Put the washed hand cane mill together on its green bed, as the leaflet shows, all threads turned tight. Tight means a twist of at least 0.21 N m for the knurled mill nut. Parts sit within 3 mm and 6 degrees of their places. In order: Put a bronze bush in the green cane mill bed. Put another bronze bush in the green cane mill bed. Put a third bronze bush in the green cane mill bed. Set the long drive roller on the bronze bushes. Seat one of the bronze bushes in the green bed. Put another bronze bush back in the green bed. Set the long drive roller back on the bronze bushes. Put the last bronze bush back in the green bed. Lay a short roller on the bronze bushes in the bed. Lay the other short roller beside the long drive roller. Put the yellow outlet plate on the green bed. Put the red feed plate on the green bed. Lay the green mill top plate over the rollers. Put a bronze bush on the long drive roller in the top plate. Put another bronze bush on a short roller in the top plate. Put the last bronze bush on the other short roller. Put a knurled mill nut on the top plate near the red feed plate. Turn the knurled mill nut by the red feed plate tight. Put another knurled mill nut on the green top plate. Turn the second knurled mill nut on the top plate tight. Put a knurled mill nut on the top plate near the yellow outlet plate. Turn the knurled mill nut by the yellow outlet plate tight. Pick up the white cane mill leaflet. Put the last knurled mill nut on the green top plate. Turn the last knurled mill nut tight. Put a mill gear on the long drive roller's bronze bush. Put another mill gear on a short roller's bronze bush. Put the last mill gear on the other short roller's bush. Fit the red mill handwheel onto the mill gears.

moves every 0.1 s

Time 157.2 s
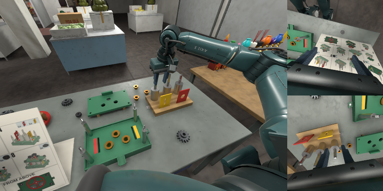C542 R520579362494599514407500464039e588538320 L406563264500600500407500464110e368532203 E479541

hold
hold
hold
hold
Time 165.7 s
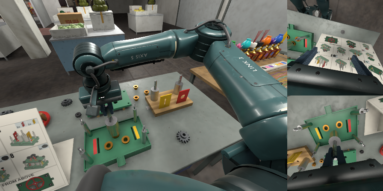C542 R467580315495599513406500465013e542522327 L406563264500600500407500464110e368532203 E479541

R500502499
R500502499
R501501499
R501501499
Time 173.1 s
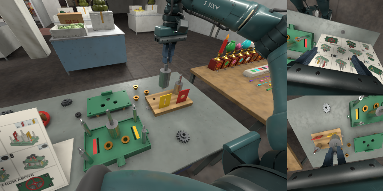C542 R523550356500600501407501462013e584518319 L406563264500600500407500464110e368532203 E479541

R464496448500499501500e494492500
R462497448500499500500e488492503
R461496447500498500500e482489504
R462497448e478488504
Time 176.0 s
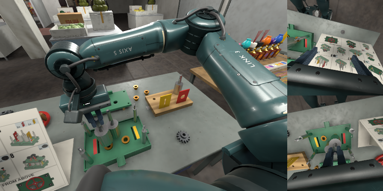C542 R462578302500600501410500457013e533516323 L406563264500600500407500464110e368532203 E479541

R500500499
R500502499500499500500
R500502499
R501502499
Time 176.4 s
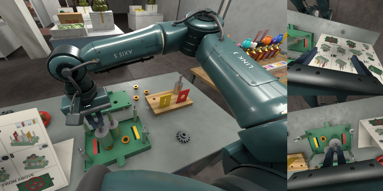C542 R462580301500600501410500456013e533517324 L406563264500600500407500464110e368532203 E479541

R501502499
R501502499
R500502499
R500502500
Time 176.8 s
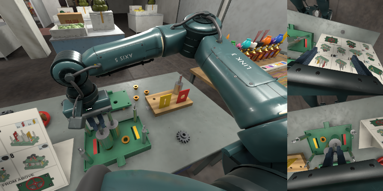C542 R462582301500600501410500456013e533518324 L406563264500600500407500464110e368532203 E479541

R500502500
R500502500
R500502499
R500502499
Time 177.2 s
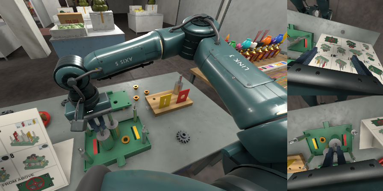C542 R462585301500600501410500456013e532519324 L406563264500600500407500464110e368532203 E479541

R500502499
R500501500
R500501500
R501505500500500501515
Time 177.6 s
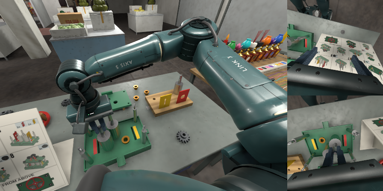C542 R462587301500600501410500456013e532520325 L406563264500600500407500464110e368532203 E479541

hold
R500499500500500499500
hold
R500501502
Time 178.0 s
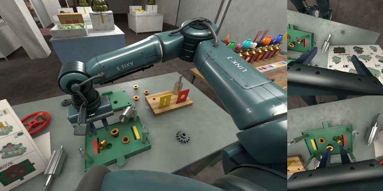C542 R462588301499600501410500456028e532521325 L406564264500600500407500464110e368532203 E479541

hold
hold
hold
hold
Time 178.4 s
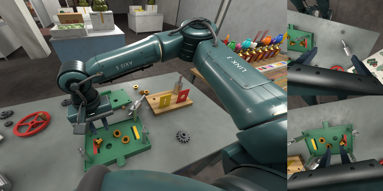C542 R462587302500600501410500456028e532521325 L406563264500600500407500464110e368532203 E479541

hold
hold
hold
hold
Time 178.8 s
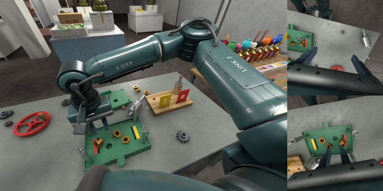C542 R462587302500600501410500456028e532521325 L406563264500600500407500464110e368532203 E479541

hold
hold
hold
hold
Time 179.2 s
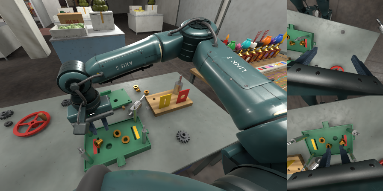C542 R462587302500600501410500456028e532521325 L406563264500600500407500464110e368532203 E479541

hold
hold
hold
hold
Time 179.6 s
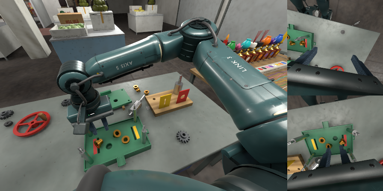C542 R462587302500600501410500456028e532521325 L406563264500600500407500464110e368532203 E479541

hold
hold
hold
hold
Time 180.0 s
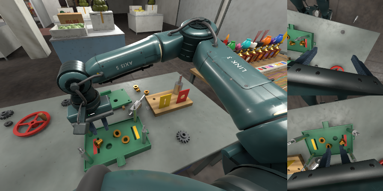C542 R462587302500600501410500456028e532521325 L406563264500600500407500464110e368532203 E479541

hold
hold
hold
hold
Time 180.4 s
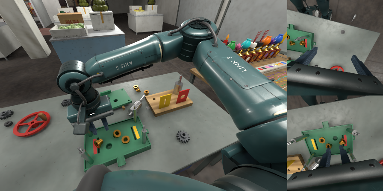C542 R462587302500600501410500456028e532521325 L406563264500600500407500464110e368532203 E479541

hold
hold
hold
hold
